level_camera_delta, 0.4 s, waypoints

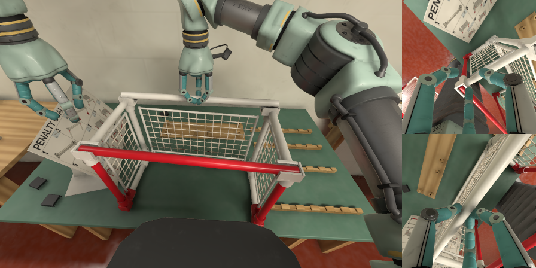R -10 273 430, 1 100 0, -8 0 -100, 11, tips 0 -24 146, 4 7 144, -7 7 143. L -308 231 313, 0 100 0, 21 0 98, 44, tips 0 30 147, 26 -15 147, -26 -15 147. Base. Head 3 44. Camera 615, 0 70 72, 100 0 0

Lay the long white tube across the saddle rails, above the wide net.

R499507501500499501489t500525488i480481481m519487485 L500500500500500500499t500500500i500500499m500500500 B500500500
